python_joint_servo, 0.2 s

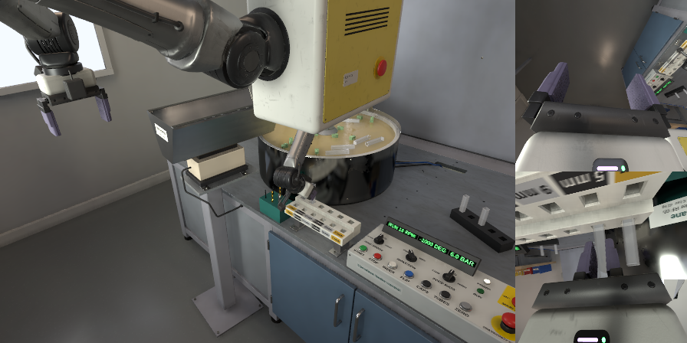R joints 44 24 -124 93 -136 97 14, 219 -239 160, -4 -71 -71, 100 -6 0, 16. L joints 10 117 -19 132 106 -67 32, 313 438 634, 0 0 -100, 0 -100 0, 94. Torso joints 605. Base. Camera -438 622 858, 65 -59 -48, -69 -72 -6
right.servo_j([0.765, 0.412, -2.160, 1.622, -2.381, 1.698, 0.252])
right.gripper.move(0.016)
left.servo_j([0.179, 2.041, -0.338, 2.309, 1.842, -1.170, 0.560])
left.gripper.move(0.094)
torso.move(0.605)
base.move(0.000, 0.000, 0.000)

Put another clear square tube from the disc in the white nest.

right.servo_j([0.749, 0.398, -2.162, 1.580, -2.388, 1.674, 0.242])
right.gripper.move(0.010)
